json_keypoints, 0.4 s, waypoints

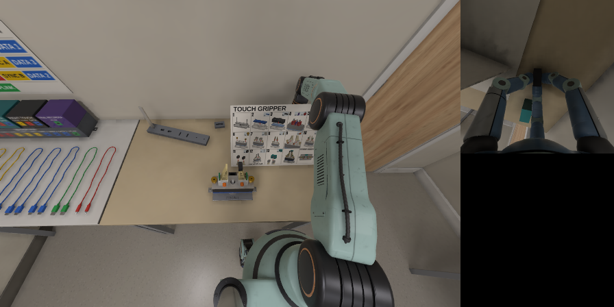R 639 -122 25, -10 5 -99, 99 -10 -11, 10, tips 0 -14 147, 11 8 147, -10 6 146. Base. Head 0 58. Camera 38 210 705, 53 0 -85, 0 -100 0
{"arm": {"points": [651.1, -127.1, 144.0, 624.1, -120.2, 26.3, 653.9, -123.2, 23.1], "thumb": [0.0, -13.9, 146.7], "index": [11.4, 7.9, 146.9], "middle": [-10.0, 5.6, 145.8]}, "base": [0.0, 0.0, 0.000], "head": [-0.002, 1.012]}

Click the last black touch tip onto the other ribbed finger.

{"arm": {"points": [651.2, -127.1, 166.8, 629.1, -120.7, 48.6, 648.9, -122.7, 46.5], "thumb": [0.0, -5.3, 142.7], "index": [-0.6, -0.5, 139.9], "middle": [0.3, 0.2, 140.2]}, "base": [0.0, -0.1, 0.000]}
